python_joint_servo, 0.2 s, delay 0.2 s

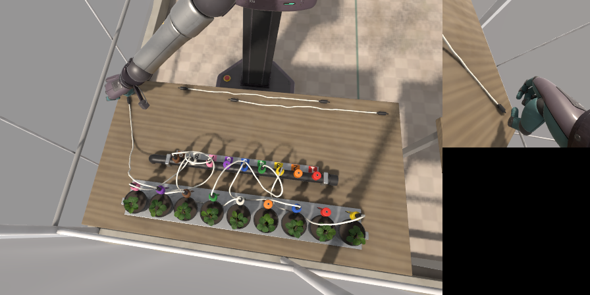R joints 17 76 -40 81 -17 6 51, 437 -486 66, -31 -22 -92, 46 -89 6, 10, tips 17 29 106, 18 65 108, 6 44 74, -10 40 66, -21 39 59. Torso joints 799. Base. Camera 865 16 909, -30 -11 -95, -15 99 -7
arm.servo_j([0.289, 1.326, -0.707, 1.410, -0.293, 0.113, 0.899])
arm.gripper.move(0.010)
arm.move_thumb(0.017, 0.029, 0.106)
arm.move_index(0.018, 0.065, 0.108)
arm.move_middle(0.006, 0.044, 0.074)
arm.move_ring(-0.010, 0.040, 0.066)
arm.move_little(-0.021, 0.039, 0.059)
torso.move(0.799)
base.move(0.000, 0.000, 0.000)

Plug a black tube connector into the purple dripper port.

arm.servo_j([0.383, 1.358, -0.643, 1.321, -0.277, 0.216, 0.886])
arm.move_thumb(0.018, 0.029, 0.106)
arm.move_index(0.017, 0.064, 0.107)
arm.move_ring(-0.010, 0.040, 0.067)
arm.move_little(-0.021, 0.040, 0.059)
